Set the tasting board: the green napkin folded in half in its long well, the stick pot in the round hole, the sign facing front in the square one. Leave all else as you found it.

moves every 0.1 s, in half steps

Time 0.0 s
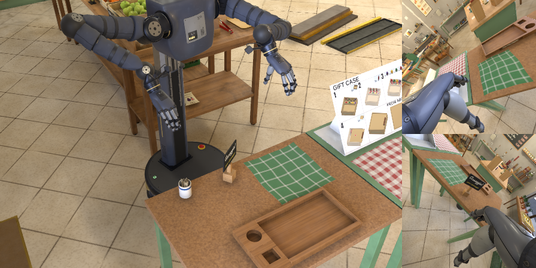C539 R460755591500600500570500428096t515488623i521606624m504606625r487607622l472604602e376663618 L571730609500600500430500571096t515512623i521394624m504394625r487393622l472396602e586708697

hold
B500500496
B500500487
B500500474
B500500461
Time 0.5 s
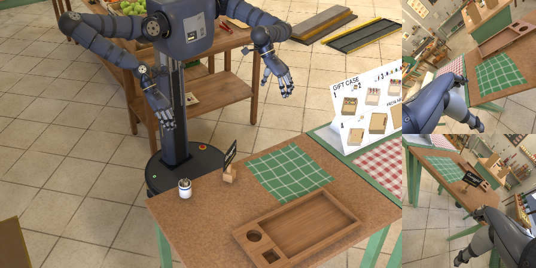C539 R454755592500600500566500425096t515488623i521606624m504606625r487607622l472604602e372663622 L565730604500600500434500575096t515512623i521394624m504394625r487393622l472396602e585708692

R496500500 L496500498 B500500450
B500500440
R496500500 L496500500 B500500432
B500500427
L498498500 B500500423
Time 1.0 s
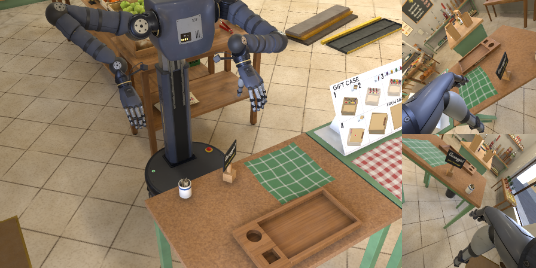C539 R424755598500600500546500411096t515488623i521606624m504606625r487607622l472604602e354662646 L535730584500600500454500589096t515512623i521394624m504394625r487393622l472396602e576708666

B500500422
B500500423
B500500427
B500500432
B500500440
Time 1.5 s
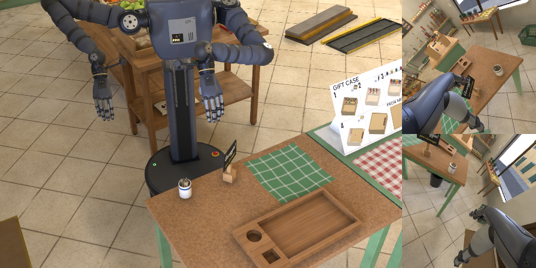C539 R394755614500600500521500402096t515488623i521606624m504606625r487607622l472604602e339662680 L497730570500600500479500598096t515512623i521394624m504394625r487393622l472396602e558708638

B500500450
L504500500 B500500461
B500500473
R504498498 L504500500 B500500486
L506500501 B503500494
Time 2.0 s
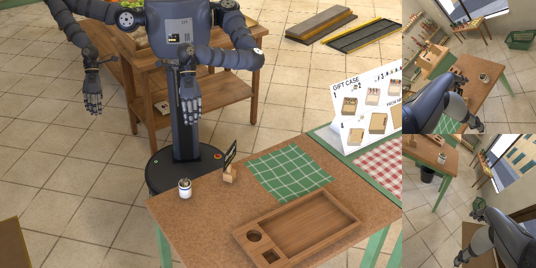C539 R383755623500600500510500400096t515488623i521606624m504606625r487607622l472604602e335663697 L481730568500600500490500599096t515512623i521394624m504394625r487393622l472396602e547708627

R504500498 B512500493
L502502498 B524500484
B535499475
L495506490 B545499468
R496504496 B553498463
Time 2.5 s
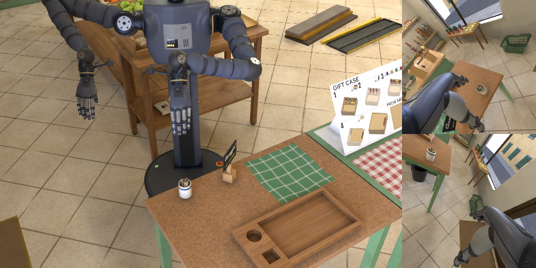C539 R377755613500600500502500400096t515488623i521606624m504606625r487607622l472604602e335663691 L470730550500600500498500600096t515512623i521394624m504394625r487393622l472396602e542708607

B560498458
B564497455
B566497454
B566497454
B564498457
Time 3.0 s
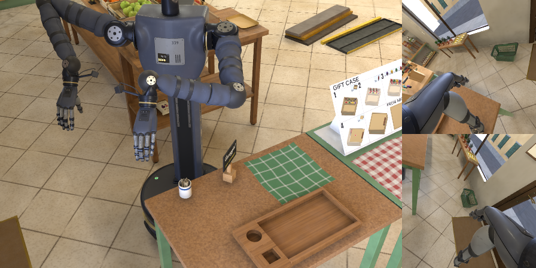C539 R362755595500600500485500401096t515488623i521606624m504606625r487607622l472604602e333663680 L442730517500600500515500599096t515512623i521394624m504394625r487393622l472396602e523708563

B559498460
R502498504 B552498463
B543498469
B532499478
R502498504 B521499487
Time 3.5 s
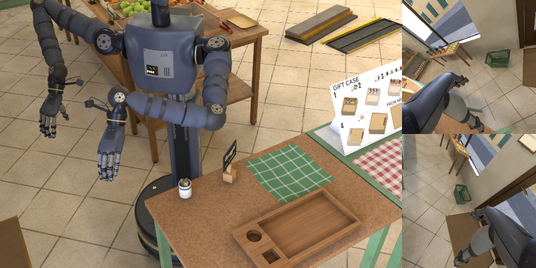C539 R349755584500600500474500404096t515488623i521606624m504606625r487607622l472604602e331663672 L420730498500600500526500597096t515512623i521394624m504394625r487393622l472396602e504708531

R504496502 L505496506 B509500495
B503500503
B502500513
B504500523
R500502496 L502502494 B506500534
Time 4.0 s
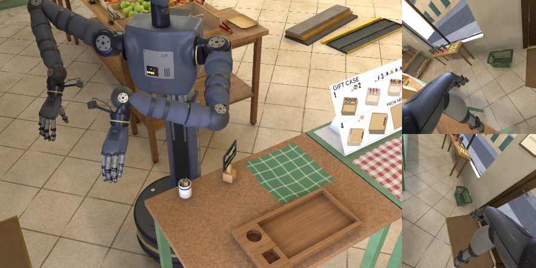C539 R351755578500600500478500403096t515488623i521606624m504606625r487607622l472604602e329663665 L426729495500600500522500598096t515512623i521394624m504394625r487393622l472396602e507708529

R501502494 L503504492 B508500544
R502500496 B510500553
L504500500 B511500560
B513500567
R502500498 B514501573
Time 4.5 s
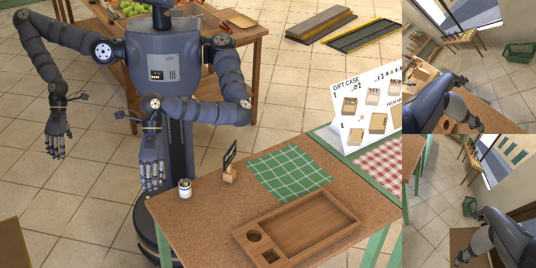C539 R366755550500600500499500400096t515488623i521606624m504606625r487607622l472604602e326663633 L458730485500600500501500600096t515512623i521394624m504394625r487393622l472396602e527708535

B515501578
B515501580
L504500500 B516501582
B516501583
B516501582
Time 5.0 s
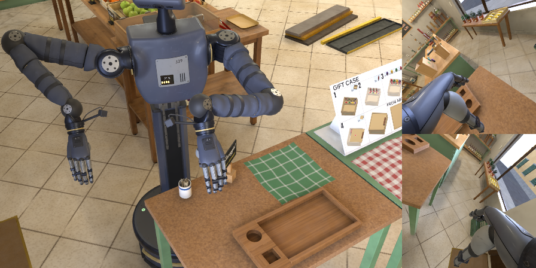C539 R397755518500600500528500404096t515488623i521606624m504606625r487607622l472604602e333663586 L503730483500600500471500596096t515512623i521394624m504394625r487393622l472396602e554708551

B515501580
B515501576
B514501571
L498498502 B512501565
B511501558
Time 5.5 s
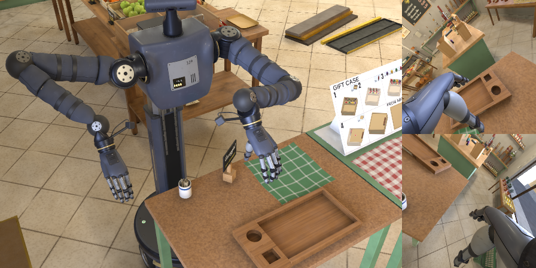C539 R430755498500600500552500415096t515488623i521606624m504606625r487607622l472604602e351663546 L542730492500600500447500585096t515512623i521394624m504394625r487393622l472396602e574708572

B510500548
R498500502 B508500539
L498500500 B505500529
R496498502 L496500500 B504500519
B502500508
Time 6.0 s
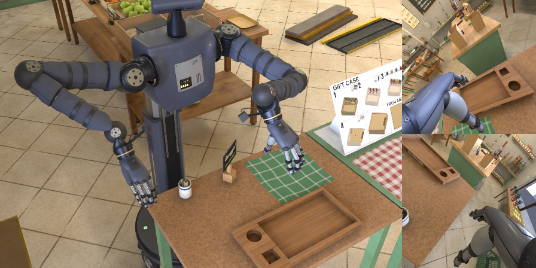C539 R446755493500600500562500421096t515488623i521606624m504606625r487607622l472604602e364663529 L558730499500600500438500578096t515512623i521394624m504394625r487393622l472396602e581708584

L496498500
hold
hold
hold
hold
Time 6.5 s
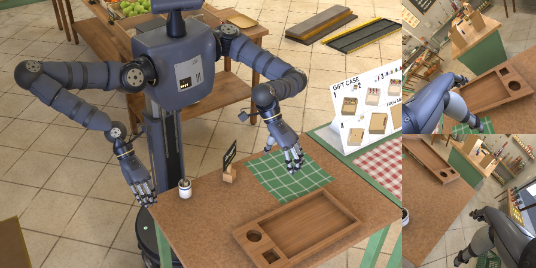C539 R446755493500600500562500421096t515488623i521606624m504606625r487607622l472604602e365663528 L557730499500600500438500578096t515512623i521394624m504394625r487393622l472396602e581708584

hold
Li499500500m500513500r500505501
Li497500500m500539491r500528499l501515506
Li495500500m501556468r501560477l505546502
Li495500500m502546454r502558452l507563477
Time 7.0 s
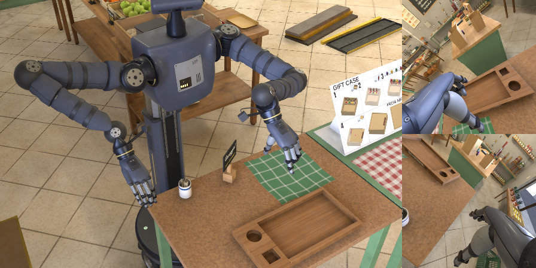C539 R446755493500600500562500421096t515488623i521606624m504606625r487607622l472604602e365663528 L557730499500600500438500578077t515512623i517395624m505444605r486442610l473429608e581708584

Lm502522460r505533448l506547454
Ll504518458
Lr500500489l500500480
Ll501500496
Lr500500499l501500498
R502500500i498500500m500487500r500495501
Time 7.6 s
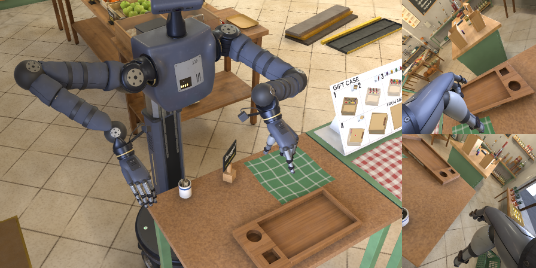C539 R446755493500600500562500421096t515488623i521606624m504606625r487607622l472604602e365663528 L557730499500600500438500578072t515512623i515395624m506456574r490460567l479462562e581708584

Ri496500500m500461491r500472499l501485506 Ll500499498
Ri495500500m501444468r501440477l505454502
Rm502454454r502442452l507437477
Ri498500500m502478460r505467448l506454454
Rr502492472l504483460
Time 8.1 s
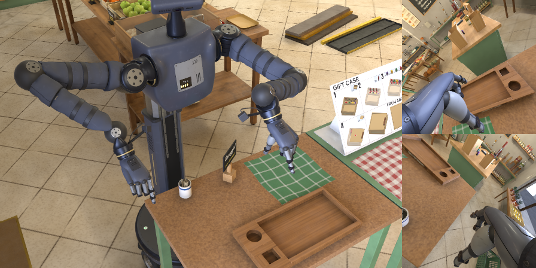C539 R446755492500600500562500421071t515488623i516604624m506544581r490540578l478539582e365663528 L557730499500600500438500578072t515512623i515395624m506456574r490460566l479461560e581708584

Rr500500489l501500478
Rr500501496
hold
hold
R498500502
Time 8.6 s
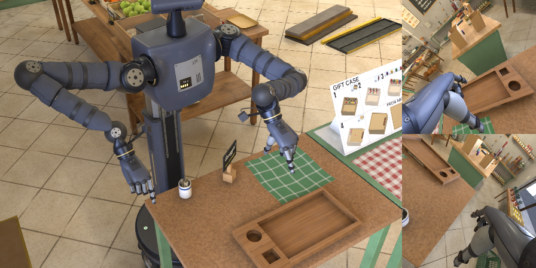C539 R446755492500600500562500421072t515488623i515606624m506544574r490541566l479539560e365663528 L557730499500600500438500578072t515512623i515395624m506456574r490460566l479461560e581708584

hold
hold
R506498499t500501500i500499500 L504502504t500499500i500502501
R524500498t500509502i500491502 L512508519500502500500t500491502i500515502
R549502496t500512501i500488501 L523514534500504500500t500488501i500516501
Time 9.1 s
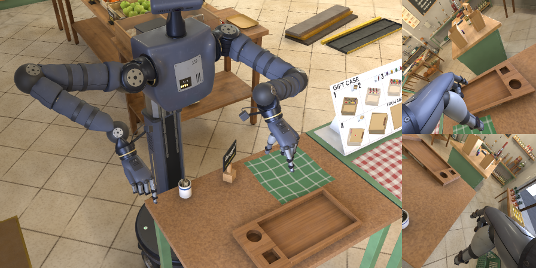C539 R449755492500600500562500421064t515493624i515600625m506544574r490541566l479539560e365665527 L559731502500600500439500579062t515507624i515404626m506456574r490460566l479461560e582709586

R577500494t500508502i500492502l500500499 L534520545500506500500t500492501i500507501
R595500492t500514502i500486502m500500498r500500498l500500498 L540522552500506500500t500484501i500510501m500500498r500500498l500500498
R605502489t500503500i500496500m500499500r500499500l500500499 L539524555500506500500t500496500i500502500m500501500r499500500l500500499
R607502489500502500500t500499499i500500499 L538522553500508500500t500497499i500501499
R607502491t500496498i500503498m500500501r500500501l500500501e603668442 L538522553502508502500t500496500i500502500
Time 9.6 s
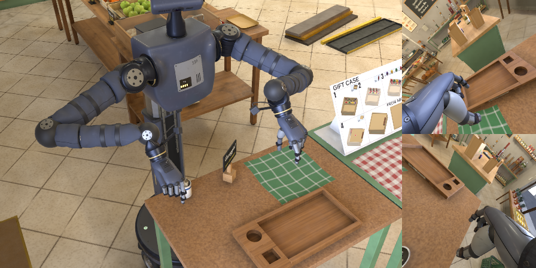C539 R475755490500600501561500421050t515501625i515590626m506543574r490540566l478539559e375704509 L569737515501600500444501583046t515496624i515412626m506457574r490460566l479461559e591714602

R609502493t500500499i500500499e621632450 L538524555502506502500t500481499i501517499m500500497r500499497l500499498
R614500500t500503500e632604457 L539524557500506500500t500501500i500499500m500499500r501500500l500500501
R614500506t500511501i500489501m500500499r500500499l501500499e633580467 L541522558500506500500
R612500509t500502500i499500500m499500500r500500499l501500500e630558477 L541522556500506500500r500500502l501500501
R609502515m499500500r499500500e626542484 L538522555500506500500
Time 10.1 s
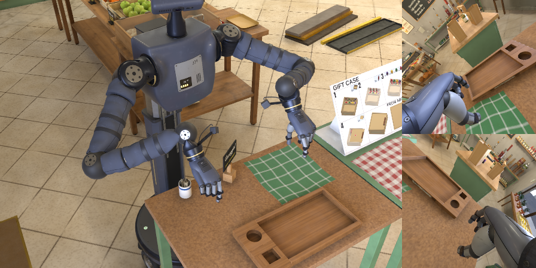C539 R505756491500600501561501421043t515507625i515586626m506544574r490540566l479539559e409731499 L579743531500600500449500586046t515495625i515412626m506456574r490460566l479461560e597717621

R606502523m500500501r500500501e623530490 L538524555500506500500
R606502529498502500500i500502500m501500500e619522498 L538522555500506500500
R603502535 L538522555502508500500
R601502543 L538522553502508500500
R594502552 L538524553500506500500
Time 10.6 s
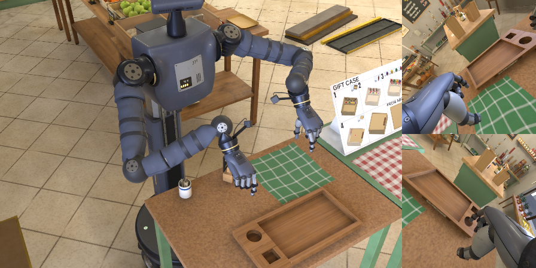C539 R532757500499600500561501420047t515504624i515589625m507544574r490540567l479539560e441736500 L589749545500600500454500589047t515496624i515411626m506456574r490460566l479460559e599715642

R589502562500502498500 L538522555500506500500
R580502573 L538522555500506502500
R571502582e586488525 L538522555500506502500
R559502591e577478520 L538524555500506500500
R546502596500502500500e572488530 L538522553500508500500
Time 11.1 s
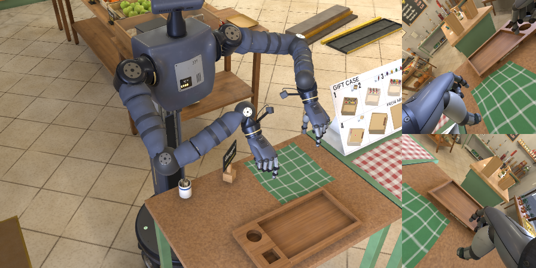C539 R551757521500600500560500420047t515504624i515589625m507544574r490540567l479539560e466735507 L599755560500600500460500591047t515496624i515411626m506456574r490460566l479460559e597710661

R534502595 L532518545500506500500
R525502588 L523514534500504500500
R516502570 L512508519
R510502549
R504500524
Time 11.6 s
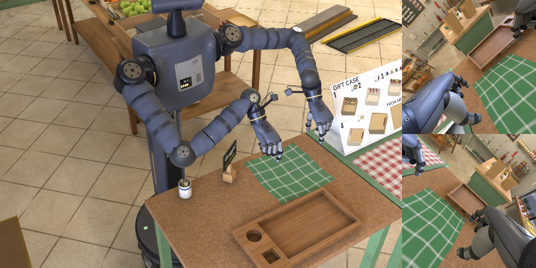C539 R557758540500600500559500419047t515504624i515589625m507544574r490540567l479539560e478737517 L603758566500600500462500593047t515496624i515411626m506456574r490460566l479460559e595706669

hold
hold
hold
R500500500e501482486
Re505454468
Re507434458 L500500500
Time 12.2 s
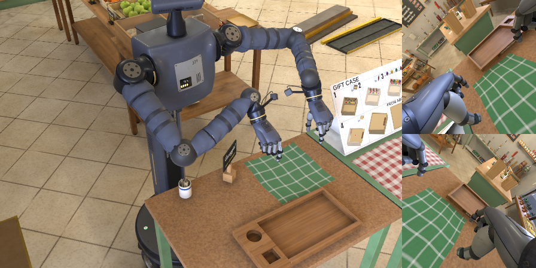C539 R557758541500600500559500419047t515504624i515589625m507544574r490540567l479539560e479732515 L603758566500600500462500593047t515496624i515411626m506456574r490460566l479460559e595706669

Re509426459
Re511420463
R500498500500500500500e513416469
Re514412477
Re513410483
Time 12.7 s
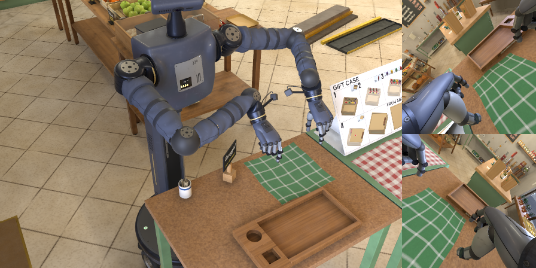C539 R557758541500600500559500419047t515504624i515589625m507544574r490540567l479539560e483711506 L603758566500600500462500593047t515496624i515411626m506456574r490460566l479460559e595706669

Re515410491
Re516412499
Re518410503 Le502492500
Re511422509
hold
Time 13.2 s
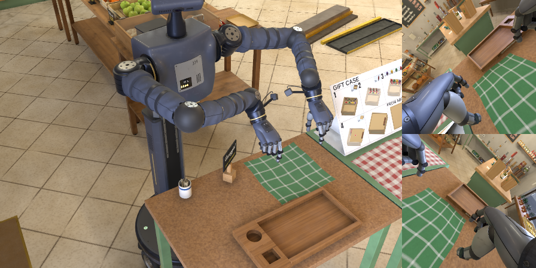C539 R557758540500600500559500419047t515504624i515589625m507544574r490540567l479539560e486688506 L603758566500600500462500593047t515496624i515411626m506456574r490460566l479460559e595705669

R498500500
hold
R500500500
hold
R500504502 L500504500
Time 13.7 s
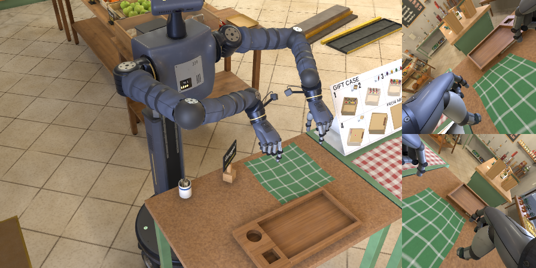C539 R557758541500600500559500419047t515504624i515589625m507544574r490540567l479539560e487687506 L603758566500600500462500593047t515496624i515411626m506456574r490460566l479460559e595706669

R500516500e500518500 L500516500e500516500
R500532500e500534500 L500532500e500532502
R500546500e500544500 L500546500e500544502
R500554500e500550500 L500554500e500546500
R500552500e500550500 L500552500e500548500
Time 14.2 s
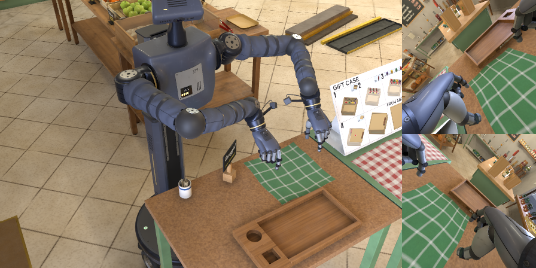C539 R557769541500600500559500419047t515504624i515589625m507544574r490540567l479539560e487696506 L603769566500600500462500593047t515496624i515411626m506456574r490460566l479460559e595714669

R500546500e500546500 L498546500e500546500
R500544500e500544500 L498544500e500544500
R498544500e500544500 L500542500e500544502
R498542500e500544500 L500542500e500544502
R500534500e498538500 L500536500e500542502
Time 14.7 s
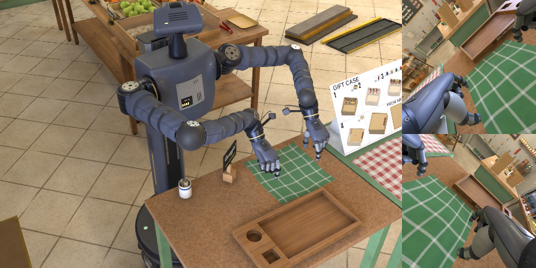C539 R557781541500600500559500419047t515504624i515589625m507544574r490540567l479539560e487708506 L603781566500600500462500593047t515496624i515411626m506456574r490460566l479460559e595726669

R500520500e498526500 L500522500e500532502
hold
hold
L498498500
hold
R500502500
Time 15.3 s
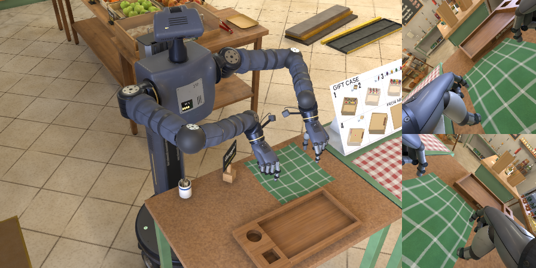C539 R557782541500600500559500419047t515504624i515589625m507544574r490540567l479539560e487711506 L603782566500600500462500593047t515496624i515411626m506456574r490460566l479460559e595730669

R500508498500502500500 L498508498
R500524496500504500500 L496522496500504500500
R502534494500506498500 L496534496500506500500
R502534496 L498534496
R500526498 L498526498
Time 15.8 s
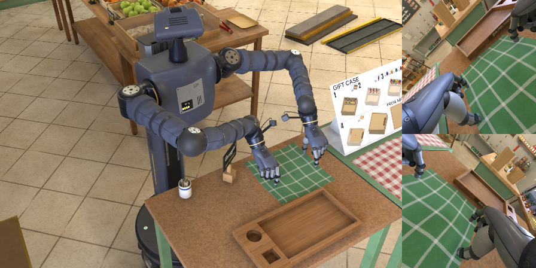C539 R557788540500600500556500417047t515504624i515589625m507544574r490540567l479539560e487715506 L603788565500600500465500594047t515496624i515411626m506456574r490460566l479460559e595732668

L498512500
L498502500
hold
hold
R500502500
R500504500 L500504500
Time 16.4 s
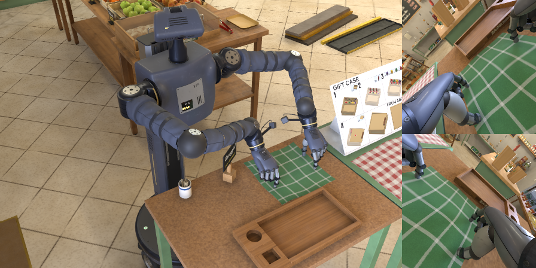C539 R557790540501600500556500417047t515504624i515589625m507544574r490540567l479539560e487717506 L603790565500600500465500594047t515496624i515411626m506456574r490460566l479460559e595733668

R500506500 L500506500
R500506500 L500506500
R500506500 L500506500
R498508500 L500506500
L500506500500500500500i500499500
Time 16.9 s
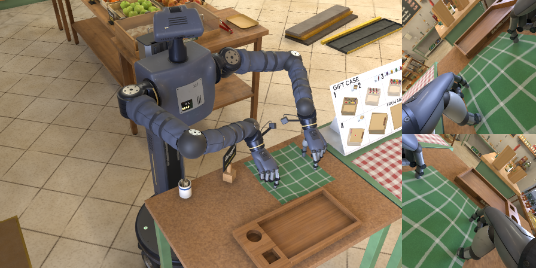C539 R557791540501600500556500417047t515504624i515589625m507544574r490540567l479539560e487717507 L603790565500600500465500594047t515496624i515411626m506456574r490460566l479460559e595733668

hold
Rt499500500 L500508500
hold
L500506500
hold
Lt500499500i501498499
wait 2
Rt499505500i500495500 Lt500495500i500507500
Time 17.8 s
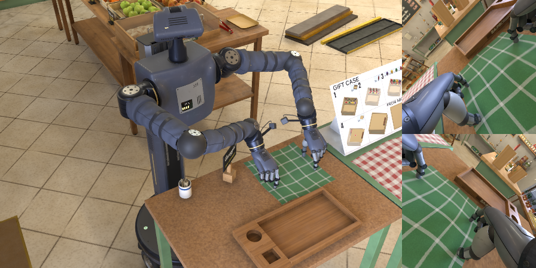C539 R557791540501600500556500417047t515504624i515589625m507544574r490540567l479539560e487717506 L602790565500600500465500594048t515496624i516410625m506456574r490460566l479460559e595734668

hold
R500506500 Li499508501
Rt500505500i501495500 Lt500494500i499507500
Rt500505500i501495500 Li500506500
Rt500501500i500495500 Lt500495500
Ri500494500 Li500506500
R500508500 Lt500495500
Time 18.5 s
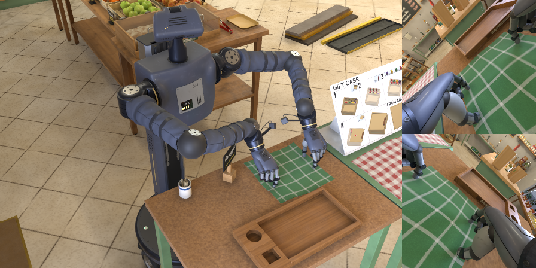C539 R557791540501600500556500417044t515504624i515584625m507544574r490540567l479539560e487717507 L602790565500600500465500594040t514492624i514419625m506456574r490460566l479460559e595734668

Ri500495500
Ri500495500 Lt501495500i501505500
Ri500495500 L502508502t501495500i501505500
Lt501494500
Ri500495500 Li500505500
hold
Ri500499500 L500506502t500494500
Rt500507501i501495500r500500499 Li501500500
Rt501512500i502490499m500500497r500500497l500500498 Lt500495500
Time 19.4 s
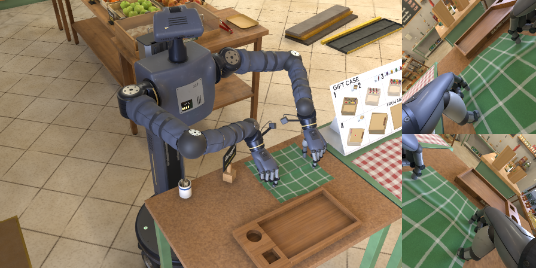C539 R557791540501600500556499417044t515504624i514582625m507544574r490540567l479539560e487717507 L602790565500600499465501594035t515489624i515421625m506456574r490460566l479460559e595733668

R498506500t501516500i502486499 L502508500t500495500
Rt501516500i501488499m500500497r500500497l501500497
R501508494t501516499i501491499m500500497r500500497 L500506498t500495500
Rt501516499i500493499m500500497r500500497l501500498
Rt500499500i499503501m500500504r500500503l500500503 Lt500495500
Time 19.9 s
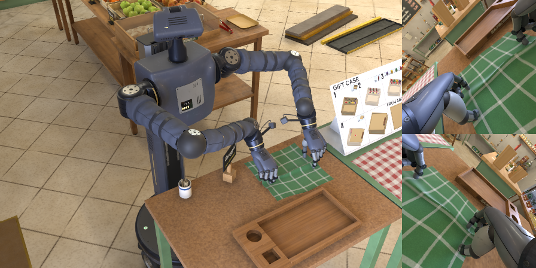C539 R557790540500600501557500418026t515513624i516565624m507544569r490540562l479539556e487717506 L602790565500600500464500593035t515487624i515419625m506456574r490460566l479460559e595733668

R502502498500500500500i499501502 L502502498t500499500i500501500
Lt500495500i500505500m500500498r500500498l500500499
Ri500497501l500500501 Lm500500497r500500497l500500498
Ri500495500 Li500504500m500500497r500500497l500500497
Ri500494500 Lt500495500i500504500m500500497r500500497
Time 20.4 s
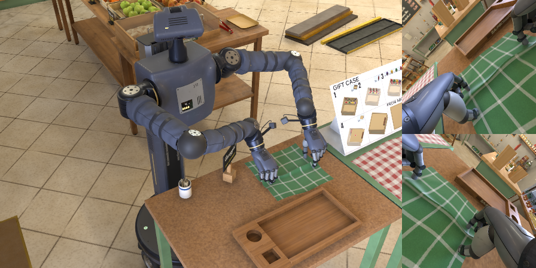C539 R557790540501600501557500418029t515510625i515565626m507544574r490540566l479539559e487717506 L603790565500600500465500594030t515484624i515422625m506456572r490460564l479460557e595733668

Ri500493500 L500504500t501490499i501509499m500500497l500500498
R500506502i501492500 Lt501486498i501513498m500500497r500500497l500499498
R498508502i501491499 L500506500t501486498i501512498m500500497l501499498
Ri501489499 Lt501487498i501509499m500500497r500500497l501499498
Ri502488498 L502506498t501489498i501506499m500500497r500499497l500499498
